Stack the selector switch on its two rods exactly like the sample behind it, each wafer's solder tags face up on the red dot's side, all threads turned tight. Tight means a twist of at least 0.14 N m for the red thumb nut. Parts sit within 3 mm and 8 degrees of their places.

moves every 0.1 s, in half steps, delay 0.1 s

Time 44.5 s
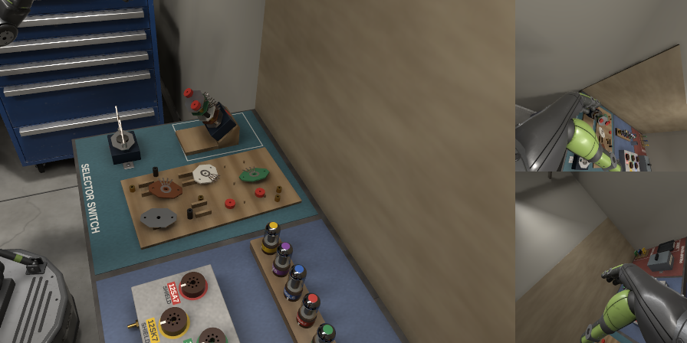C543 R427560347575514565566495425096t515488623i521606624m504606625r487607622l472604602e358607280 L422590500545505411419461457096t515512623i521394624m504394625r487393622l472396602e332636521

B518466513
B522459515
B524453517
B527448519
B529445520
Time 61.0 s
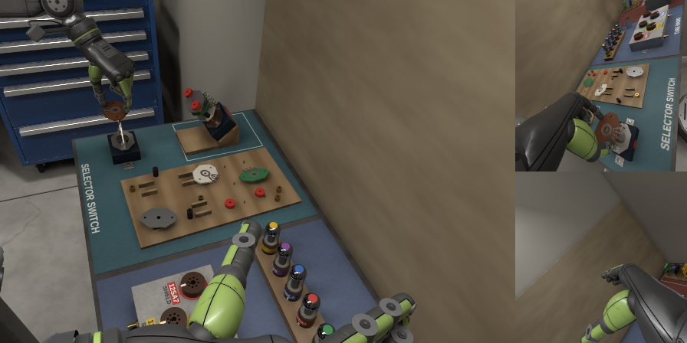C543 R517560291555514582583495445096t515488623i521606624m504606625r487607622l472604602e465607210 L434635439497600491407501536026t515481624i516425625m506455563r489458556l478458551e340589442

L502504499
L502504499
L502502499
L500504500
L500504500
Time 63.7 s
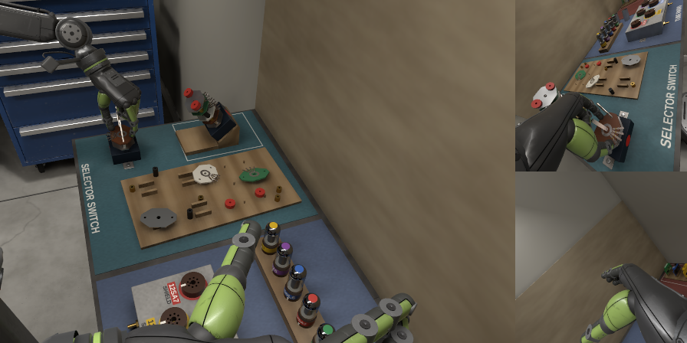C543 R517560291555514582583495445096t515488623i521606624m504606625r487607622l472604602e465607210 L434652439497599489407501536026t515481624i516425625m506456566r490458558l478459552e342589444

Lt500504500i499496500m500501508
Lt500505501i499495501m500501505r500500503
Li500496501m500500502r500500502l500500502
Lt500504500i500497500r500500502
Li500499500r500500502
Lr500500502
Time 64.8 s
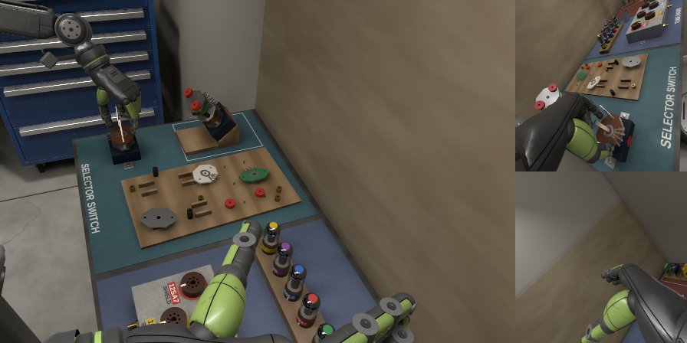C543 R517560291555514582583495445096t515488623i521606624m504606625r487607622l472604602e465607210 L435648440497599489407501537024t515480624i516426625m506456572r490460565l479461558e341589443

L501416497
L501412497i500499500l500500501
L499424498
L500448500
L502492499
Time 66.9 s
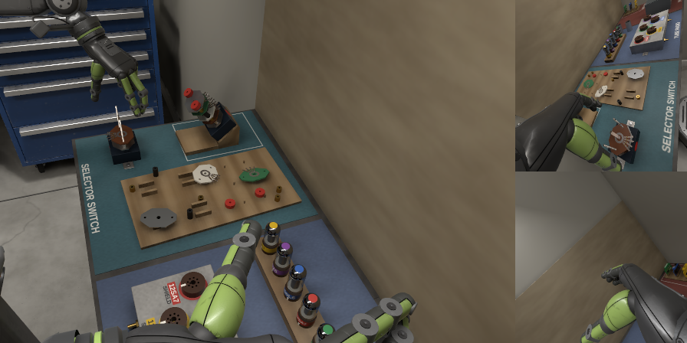C543 R517560291555514582583495445096t515488623i521606624m504606625r487607622l472604602e465607210 L435634440497599489407501536096t515512623i523395625m506395625r490460566l479461560e341588443

hold
Lm500499500
hold
L499494498500502500500t500484501i500512501m500512500
L500486496500504500500
L503482489503508498500t500487500i500512500m500512500
L506480482509514495500t500489500i500510500m500512500
L506482475513520490500t500486500i500511500m500512500
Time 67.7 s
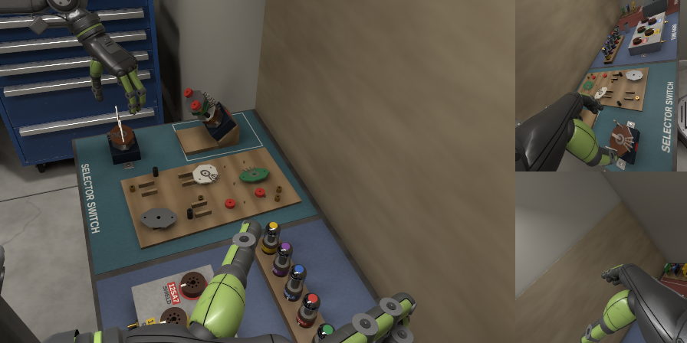C543 R517560291555514582583495445096t515488623i521606624m504606625r487607622l472604602e465607210 L435632438497600491409502541072t515495624i523409625m507408625r490460566l479461560e342588443

L506488468521526485500t500486500i500511500m500512500
L508496463526530482500t500489500i500511500m500512500
L509500457528534481500t500491500i500512500m500512500
L510506454523538484500t500491500i500512500m500512500
L513512452516542492500t500499500i500502500m500501500
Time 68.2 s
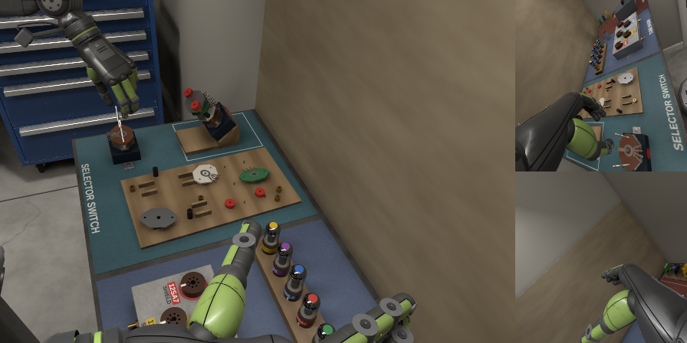C543 R517560291555514582583495445096t515488623i521606624m504606625r487607622l472604602e465607210 L438630430512599510424503564034t515477624i523428626m507428625r490460566l479461560e342588443

L516520449511546498500t501492498i500505499m500504499r500500498l500500498
L517526447507548503500t500499500i500502500m500501500r500501500l501500500
L517530450501548509500t500492498i500506499m500506499r500500499l500500499
Re500502500 L516534453495546515500t500500501i500502500m500503500r500500501l500500501e578500521
L516538457491544520500t500496499i500503499r500499500l501500500
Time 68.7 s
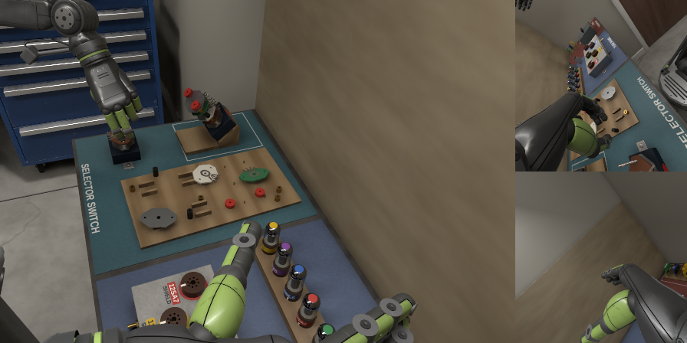C543 R517560291555514582583495445096t515488623i521606624m504606625r487607622l472604602e465607210 L442637416515598510458497591020t515469623i523435625m507434625r490460565l479461559e357589449

L517542462489540525500t500504501i500499501m500499501r500500501l500500501
L514552466491534524500t500502501m500500501
L511552472495526515500
L505548481497518507500
L500542488499510503500
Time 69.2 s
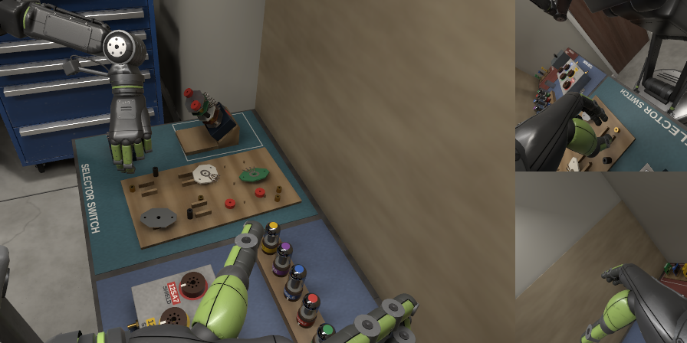C543 R517560291555514582583495445096t515488623i521606624m504606625r487607622l472604602e465607210 L446650407499600500489499599022t515472625i523434626m507435626r490460566l478461560e377592451

L499534494500506500500
L498522497
L499512498
hold
hold
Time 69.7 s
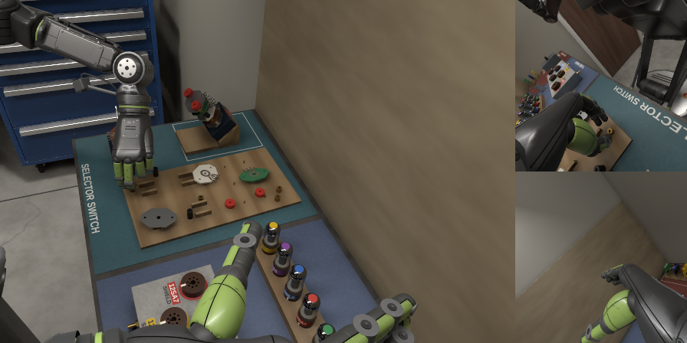C543 R517560291555514582583495445096t515488623i521606624m504606625r487607622l472604602e465607210 L446657406498600500493500600022t515472625i523434626m507435626r490460566l478461560e379594450

hold
L497498499
hold
hold
L496498500
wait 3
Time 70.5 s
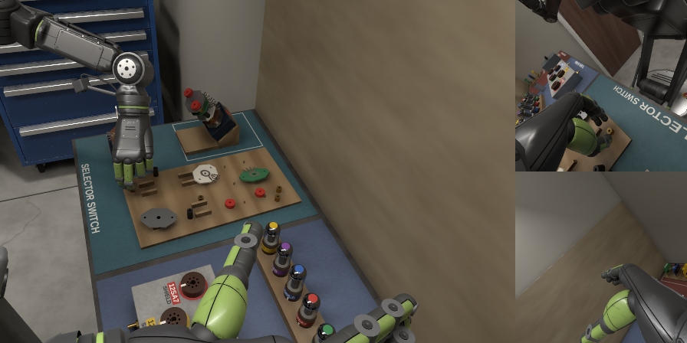C543 R517560291555514582583495445096t515488623i521606624m504606625r487607622l472604602e465607210 L446657406498600500493500600022t515472625i523434626m507435626r490460566l478461560e378594450

L500512500
L500524500
L497524499
L497518499
L497512499
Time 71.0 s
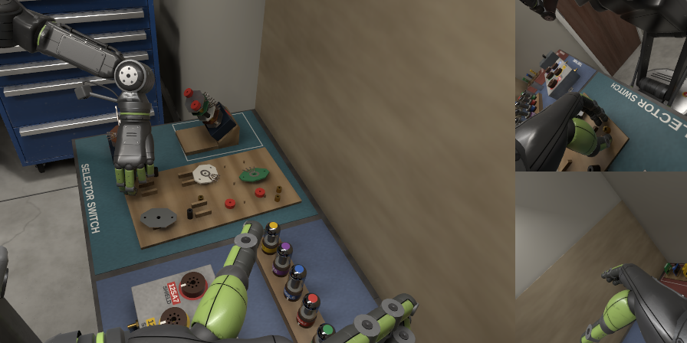C543 R517560291555514582583495445096t515488623i521606624m504606625r487607622l472604602e465607210 L446662406498600500493500600022t515472625i523434626m507435626r490460566l478461560e379596450

L499508498
hold
L498500501
hold
L497500499
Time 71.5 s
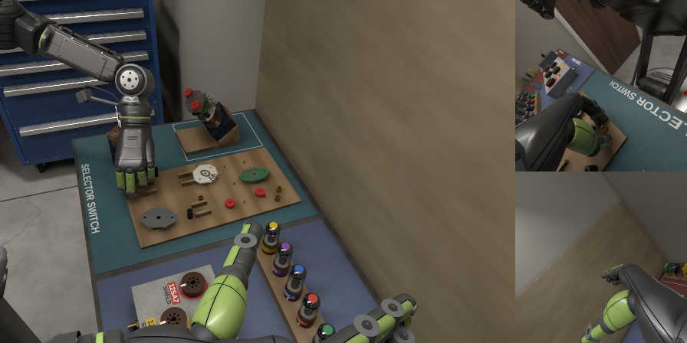C543 R517560291555514582583495445096t515488623i521606624m504606625r487607622l472604602e465607210 L446664406498600500493500600022t515471625i523434626m507435626r490460566l478461560e379596450

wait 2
Lt500494500i500507500m500506500
hold
Lt500493499i500508499m500506499
Lt500494499i500508499m500506499
Lt500494500m500506500
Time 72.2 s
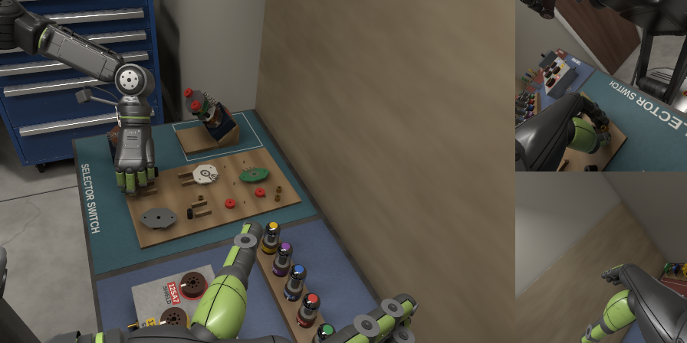C543 R517560291555514582583495445096t515488623i521606624m504606625r487607622l472604602e465607210 L446664406498600500493500600008t515465624i524443626m507442625r490460566l478461560e379596450

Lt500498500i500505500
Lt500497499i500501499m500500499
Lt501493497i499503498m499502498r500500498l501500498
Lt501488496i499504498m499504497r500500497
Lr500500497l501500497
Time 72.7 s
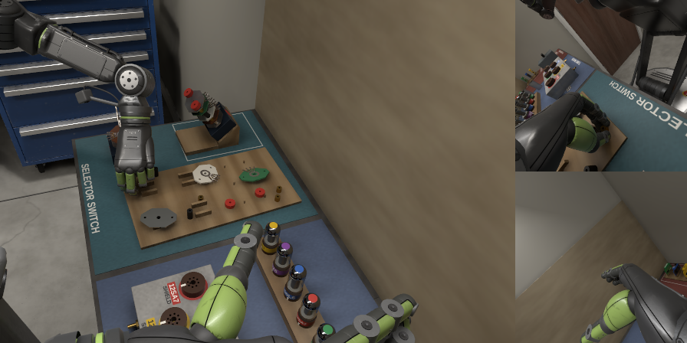C543 R517560291555514582583495445096t515488623i521606624m504606625r487607622l472604602e465607210 L446664406498600500493500600004t515464624i524446625m506444625r490460565l479461558e379596450

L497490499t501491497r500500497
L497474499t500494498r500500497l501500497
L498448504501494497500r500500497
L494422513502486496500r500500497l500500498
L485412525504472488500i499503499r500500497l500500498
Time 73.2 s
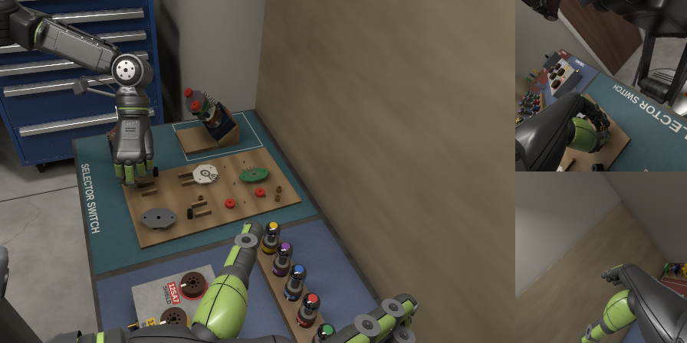C543 R517560291555514582583495445096t515488623i521606624m504606625r487607622l472604602e465607210 L445654407500600501488499599003t515463624i524447625m506444625r490460560l479461554e375593451

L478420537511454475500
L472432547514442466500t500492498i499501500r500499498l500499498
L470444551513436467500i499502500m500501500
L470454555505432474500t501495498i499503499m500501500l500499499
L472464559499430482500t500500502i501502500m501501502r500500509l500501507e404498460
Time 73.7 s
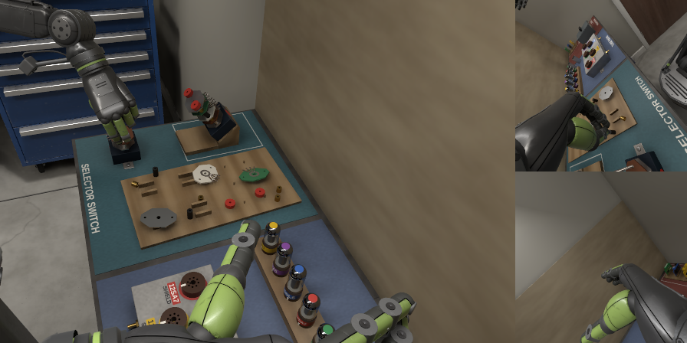C543 R517560291555514582583495445096t515488623i521606624m504606625r487607622l472604602e465607210 L440637420521596516439500579000t515458623i523448625m506448623r490459557l479460552e343589444

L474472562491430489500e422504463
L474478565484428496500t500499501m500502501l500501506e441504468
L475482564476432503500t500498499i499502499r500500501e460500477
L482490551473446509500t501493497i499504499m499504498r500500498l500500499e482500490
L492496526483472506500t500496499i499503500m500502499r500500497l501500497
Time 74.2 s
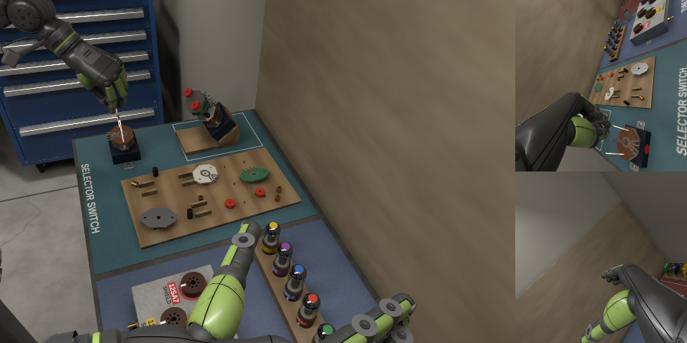C543 R517560291555514582583495445096t515488623i521606624m504606625r487607622l472604602e465607210 L433631436513599512405509528000t515458624i524449625m506449625r491460565l478461559e330589436

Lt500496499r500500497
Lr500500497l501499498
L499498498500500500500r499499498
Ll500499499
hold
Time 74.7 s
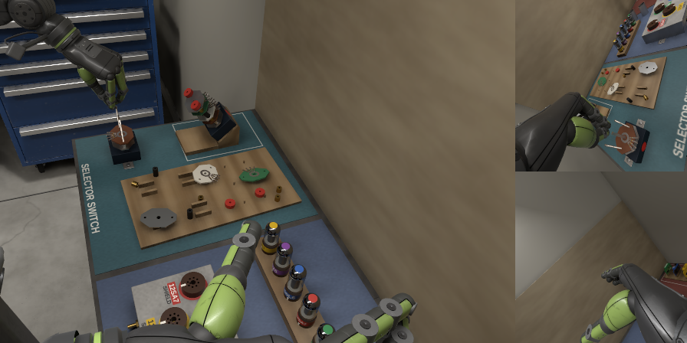C543 R517560291555514582583495445096t515488623i521606624m504606625r487607622l472604602e466607210 L433631437512599509404509525000t515458624i524450626m506449625r490459561l479460556e329589436

hold
hold
Ll500500501
Lr500500501
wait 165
L514492496t500497499i500500499m500501499
L533486489500498500500t500503500i500495500m500495500r500500501l501501501
L563488481505498497500t500510500i501489500m500488500r500500502l500500502
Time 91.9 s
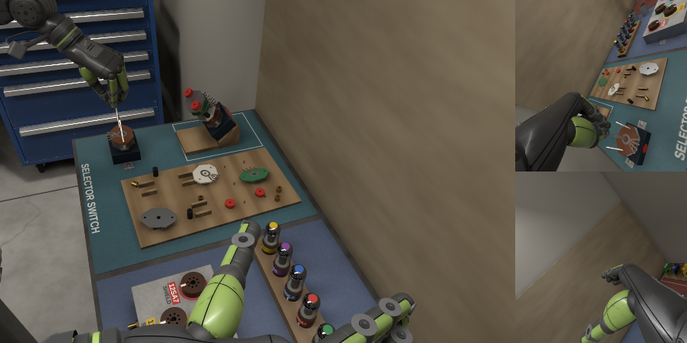C543 R517560291555514582583495445096t515488623i521606624m504606625r487607622l472604602e465607210 L436630436512599509403509524000t515459624i524448625m506448625r490459563l479460557e333589438

L587494473506496491500t500513500i500488500m500487500r500500502l500500502
L602502469509494483500i500490500r500500502l500500502
L610506466510494478500
L611512463506496480500r500501501
L612514465501496483500
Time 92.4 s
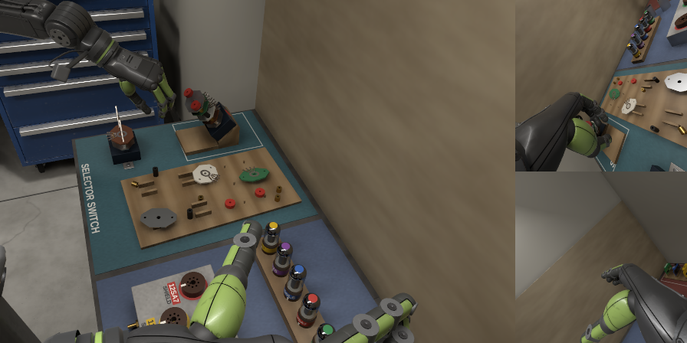C543 R517560291555514582583495445096t515488623i521606624m504606625r487607622l472604602e466607210 L463631429524596517405521521021t515471624i524435625m506435625r490459565l478460559e356590448

L611518468498496485500
L611520468496496489500e610512508
L612524470494496494500m500499500
L612524470493496500500
L612530470490496511500
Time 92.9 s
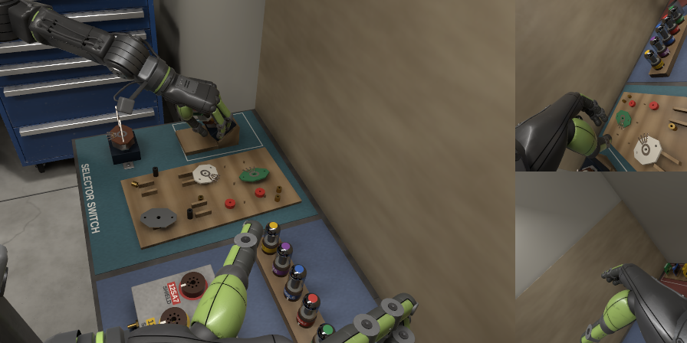C543 R517560291555514582583495445096t515488623i521606624m504606625r487607622l472604602e466607210 L494637420530594513405528517022t515472624i524435625m506435625r490460566l478460559e387594450

L612532472487496522500
L607538475486496532500
L597542479487496536500
L583546478488496531500
L566550481493496519500
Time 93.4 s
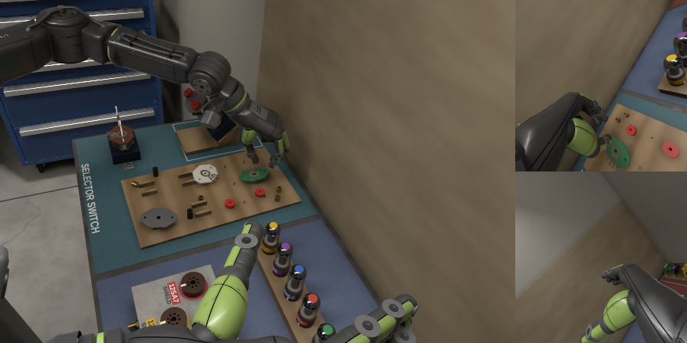C543 R517560291555514582583495445096t515488623i521606624m504606625r487607622l472604602e465607210 L521649413503600502401503511022t515472624i524435625m506434625r490460566l478460559e422596435

L541548491496498509500e559518450
L518540499499498503500
L504522502
hold
hold
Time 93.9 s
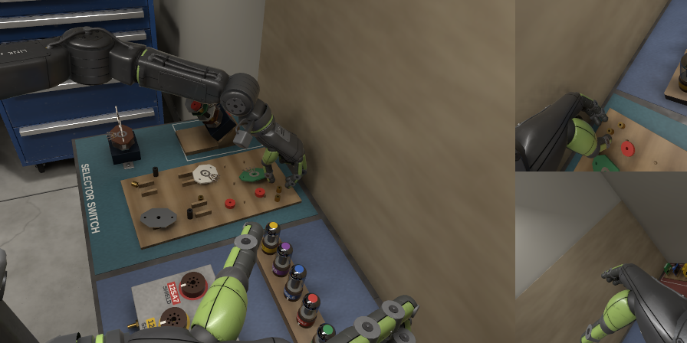C543 R517560291555514582583495445096t515488623i521606624m504606625r487607622l472604602e465607210 L527657412499600501400499510022t515472624i524435625m506434625r490460566l478460559e429599428

L498498501
L498500501
L497508502
L495520503
L495524503
L497520502
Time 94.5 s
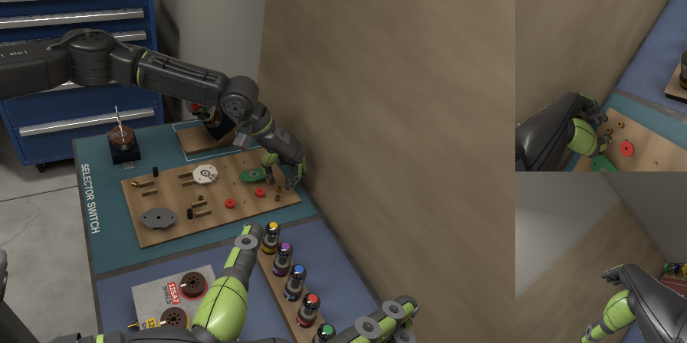C543 R517560291555514582583495445096t515488623i521606624m504606625r487607622l472604602e465607210 L527660412499600501400499510022t515472624i524435625m506434625r490460566l478460559e429601428

L498512501
L497508499
L497504499
L496502500500502500500
hold
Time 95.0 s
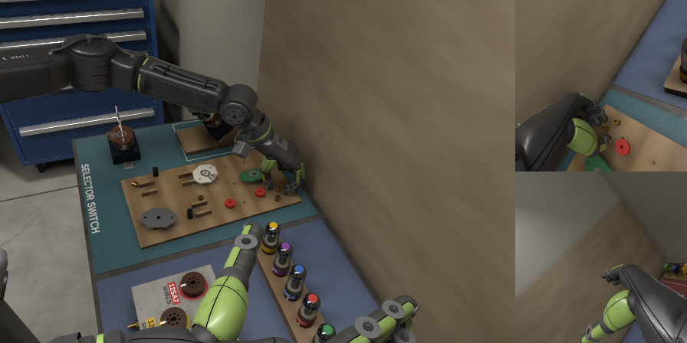C543 R517560291555514582583495445096t515488623i521606624m504606625r487607622l472604602e465607210 L527664412499600501401499510022t515472624i524435625m506434625r490460566l478460559e429602428

hold
L498500501t500498500i500503500m500502500
Lt500495500i500505500m500504500
Li500506500m500504500
Lt500496500i500506499m500504500
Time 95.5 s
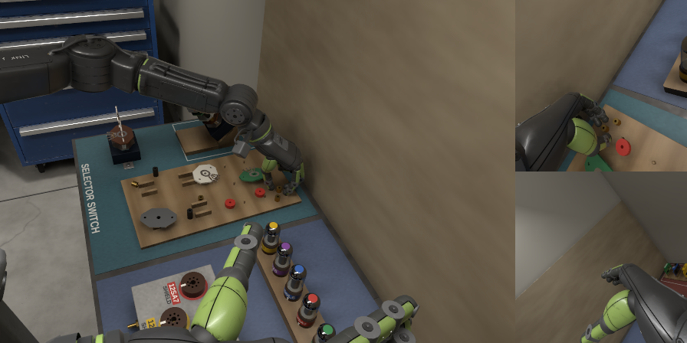C543 R517560291555514582583495445096t515488623i521606624m504606625r487607622l472604602e465607210 L527664412499600501401499511015t515468624i524438626m506438625r490460566l478460559e429603428

Lt500496500i500506499m500504500
Lt500496500i500506500m500504500
Lt500496500m500504500
Lt500495500i500505500m500504500
Lt500501500i499500500m500505500
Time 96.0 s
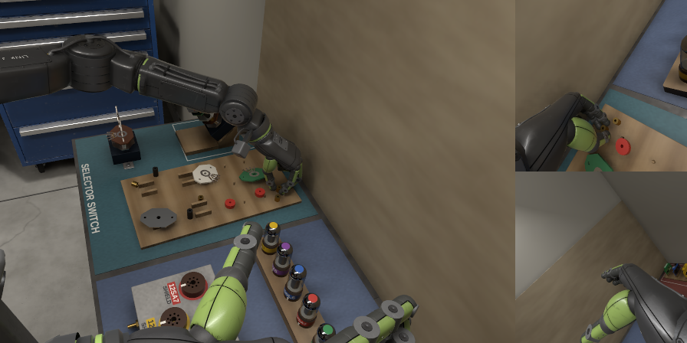C543 R517560291555514582583495445096t515488623i521606624m504606625r487607622l472604602e465607210 L527664412499600501401499511005t515464625i524445626m506443625r490460566l478460559e429602428

Lt500495498i499502499m500501499
Lt501491497i499504498m500502498r500499498l501500498
Lt501487496i499506498m499503498r500500497
Lm499504498r500500497l501500497
L496486500m500505497r500500497
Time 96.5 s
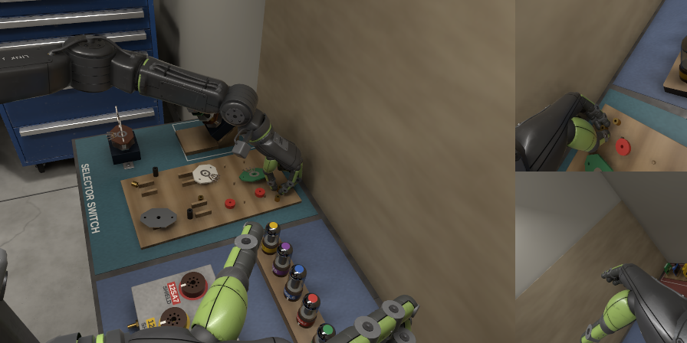C543 R517560291555514582583495445096t515488623i521606624m504606625r487607622l472604602e465607210 L527664412499600501401499511002t515462624i524447625m506443625r490460563l479460557e429603428

L496470500m500506497r500500497l500500498
L484442505500498496500r500500497l500500498
L465424512500498496500e463458539
L441420522503498486500r500499497l500499498e435458558
L416430527510498473500
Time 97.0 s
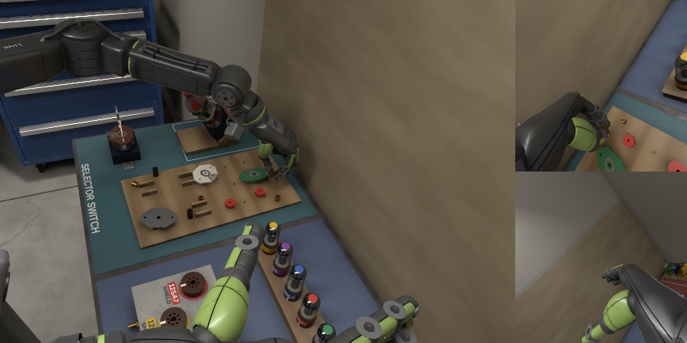C543 R517560291555514582583495445096t515488623i521606624m504606625r487607622l472604602e465607210 L521649414504600502401504509002t515462624i524447625m506443625r490460559l479460554e421595436

L396444533513496467500r500499498l500499498
L387452533513496464500
L386462532512496469500r500499498l500499498
L386468532512496481500
L387472533508496493500
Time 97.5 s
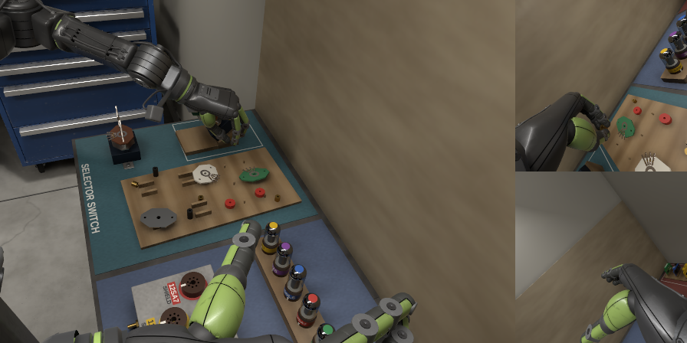C543 R517560291555514582583495445096t515488623i521606624m504606625r487607622l472604602e465607210 L492637423531594515405531507002t515462624i524447625m506443625r490458556l478458551e384594450

L389476537505496501500t500491497m500507497r499498499
L387480538502494508500
L387482538502494511500
L386484539498496515500
L387488540490496522500
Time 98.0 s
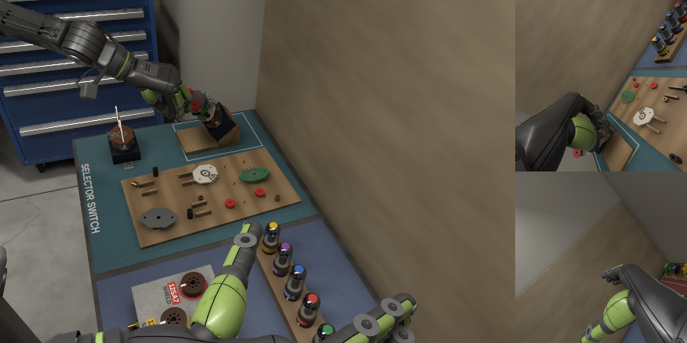C543 R517560291555514582583495445096t515488623i521606624m504606625r487607622l472604602e466607210 L462632433525595518403525503002t515462624i524447625m506443625r490457555l478458551e353590448

L388494542481496526500
L392496542473498525500
L403500537476498522500
L418506531482498513500e442502470
L443512522488498507500
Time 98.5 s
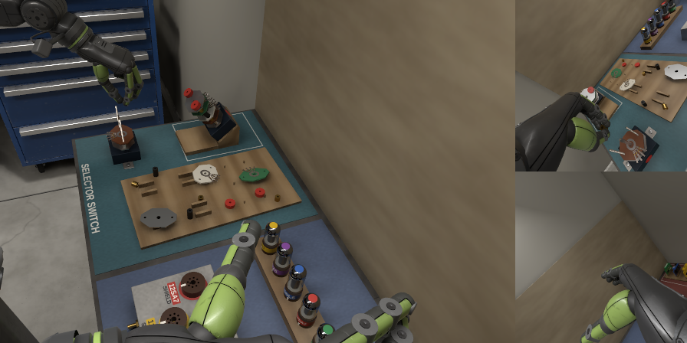C543 R517560291555514582583495445096t515488623i521606624m504606625r487607622l472604602e466607210 L434632442507600500400507497002t515462624i524447625m506443625r490457555l478458551e332588438

L472516515
L491516508
hold
hold
hold
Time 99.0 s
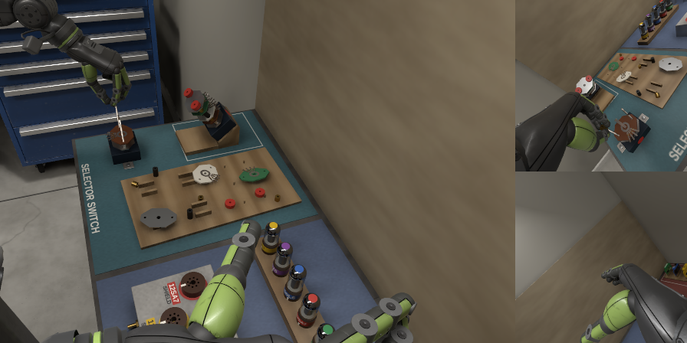C543 R517560291555514582583495445096t515488623i521606624m504606625r487607622l472604602e465607210 L430635444505600498400505496002t515462624i524447625m506443625r490457555l478458551e329588436

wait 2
L502498499
L503498498
L503498498
L502498499
hold
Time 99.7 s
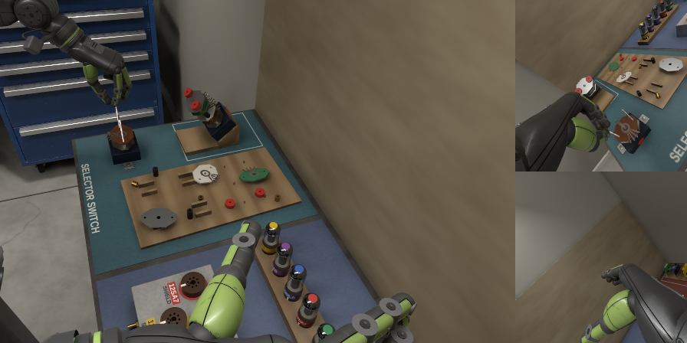C543 R517560291555514582583495445096t515488623i521606624m504606625r487607622l472604602e465607210 L431635444505600498400505496002t515462624i524447625m506443625r490457555l478458551e329588436

hold
L499500498
L497500499
L497502499
L500502500
L503504501
L504504502
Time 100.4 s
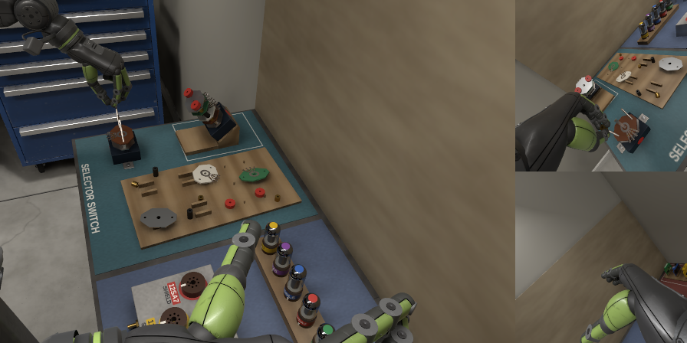C543 R517560291555514582583495445096t515488623i521606624m504606625r487607622l472604602e465607210 L431636444505600498400505496002t515462624i524447625m506443625r490457555l478458551e329588436

L504504502
L502504503
L501504502
L500504500
L499504498
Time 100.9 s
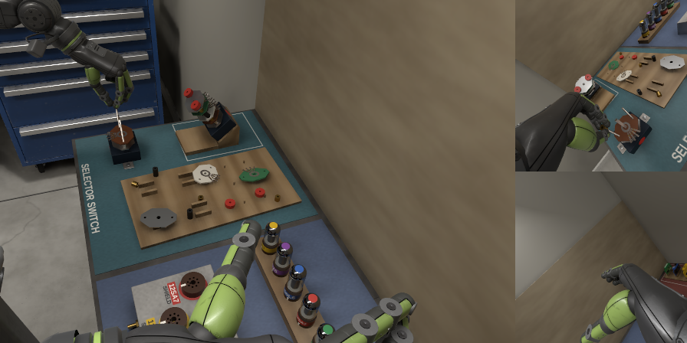C543 R517560291555514582583495445096t515488623i521606624m504606625r487607622l472604602e465607210 L431637445505600498400505496002t515462624i524447625m506443625r490457555l478458551e330588437

hold
L499500498
hold
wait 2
L500512500500502500500
L500526500
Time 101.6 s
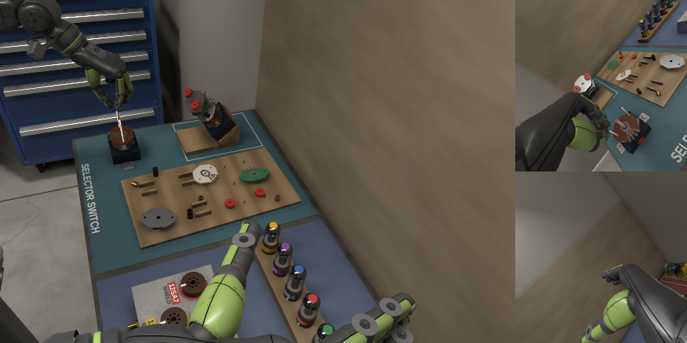C543 R517560291555514582583495445096t515488623i521606624m504606625r487607622l472604602e465607210 L431638445505600498400505496002t515462624i524447625m506443625r490457555l478458551e330588437

L499530498
L499528498
L500528500
L500530500
L499530498
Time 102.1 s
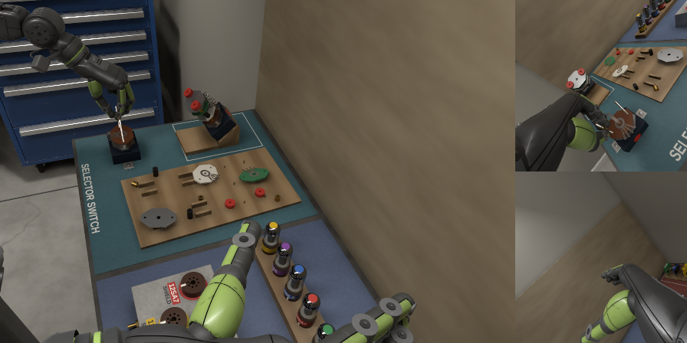C543 R517560291555514582583495445096t515488623i521606624m504606625r487607622l472604602e465607210 L431647445505600497400505497002t515462624i524447625m506443625r490457555l478458551e331588437

L499528498
L500518500
L500510500
hold
L499500498
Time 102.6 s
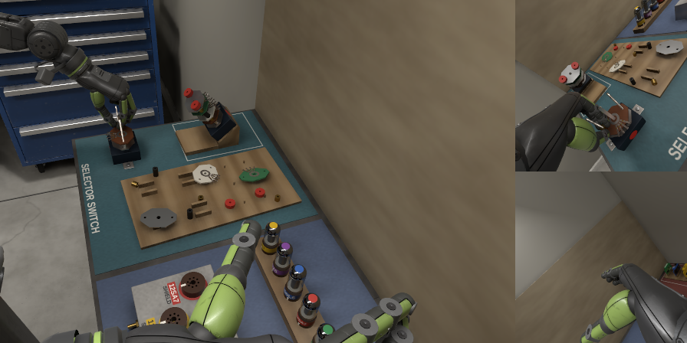C543 R517560291555514582583495445096t515488623i521606624m504606625r487607622l472604602e465607210 L431652445505600497400505497002t515462624i524447625m506443625r490457555l478458551e332588438

hold
hold
L500500500
Lt499493498i499503499m500506498
Lt500498499i500501499m500502499
Lt500501500i500499500m500499500
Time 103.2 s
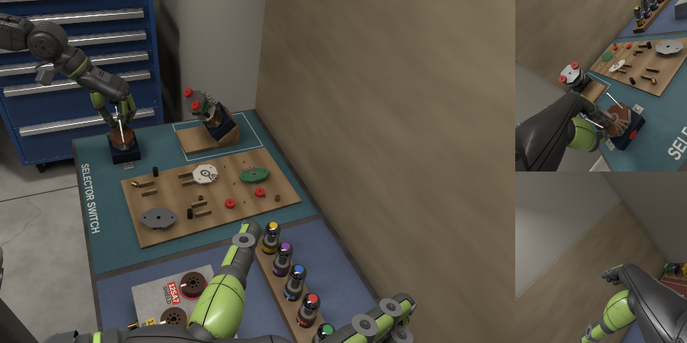C543 R517560291555514582583495445096t515488623i521606624m504606625r487607622l472604602e465607210 L431652445505600498400505497002t515462624i524447625m506443625r490457555l478458551e332588438

Lt500503500i500497500m500497500
Lt500505500i500495500m500495500
Lt500509500i501487500m500491500r500502504l501502504
Lt500507500i501486500m500490500l500501503
Lt500504500i500488500m500495500r500502507l501502505
